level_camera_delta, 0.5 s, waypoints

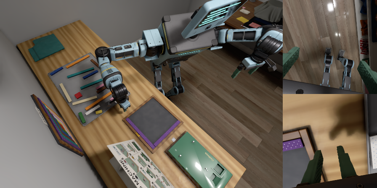R -99 887 445, 1 100 -1, -68 2 74, 28. L 615 653 562, 0 100 0, -96 0 -28, 110. Base. Camera 948, 2 85 53, 100 -3 0

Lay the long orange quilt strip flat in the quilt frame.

R338513581500501501500
